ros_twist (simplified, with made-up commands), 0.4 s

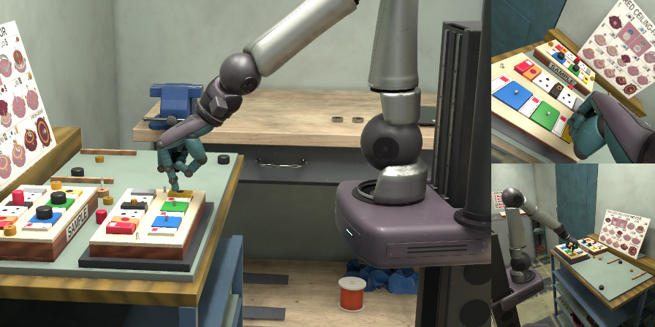R 464 -2 88, 0 0 -100, 98 -21 0, 0, tips 22 45 80, 16 53 126, 6 44 74, -10 40 67, -22 39 60. Base. Camera 510 1387 547, -12 -95 -29, -99 12 0

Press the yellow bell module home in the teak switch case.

twist: {linear: {x: -0.008, y: -0.031, z: -0.023}, angular: {x: 0.00, y: 0.00, z: 0.00}}
gripper: {position: 0.000}
thumb: {thumb_x: 0.000, thumb_y: 0.000, thumb_z: 0.000}
index: {index_x: 0.001, index_y: -0.007, index_z: 0.000}
middle: {middle_x: 0.000, middle_y: 0.000, middle_z: 0.000}
ring: {ring_x: 0.000, ring_y: 0.000, ring_z: 0.000}
little: {little_x: 0.000, little_y: 0.000, little_z: 0.000}
cmd_vel: {linear: {x: 0.000, y: 0.000}, angular: {z: 0.000}}
